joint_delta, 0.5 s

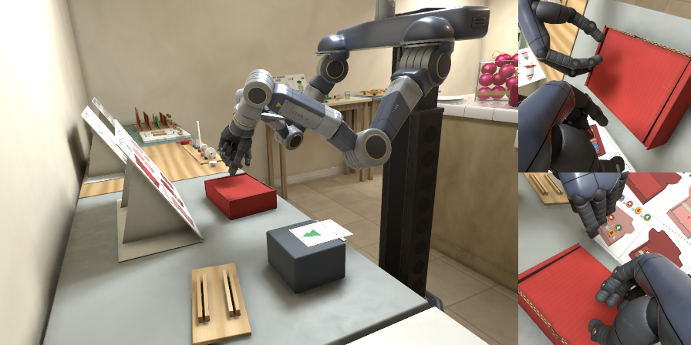R joints 22 38 -40 96 40 -81 11, 527 -44 113, -8 30 -95, 90 42 6, 21, tips 16 30 123, 21 66 125, 4 68 125, -12 68 122, -28 70 109. L joints 10 56 -26 69 52 -95 -87, 603 80 137, 43 4 -90, 24 96 15, 25, tips 15 -19 124, 15 -74 125, 7 -43 74, -10 -40 66, -22 -39 59. Torso joints 568. Base. Camera 866 901 397, -36 -88 -30, -91 40 -6

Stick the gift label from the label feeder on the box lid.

R507599515393651466260505t499495502i500502501m500499501r500500500l500501500 L565481473643515401398499t500500500i500500500m500500499r500500500l500500499 B500500500
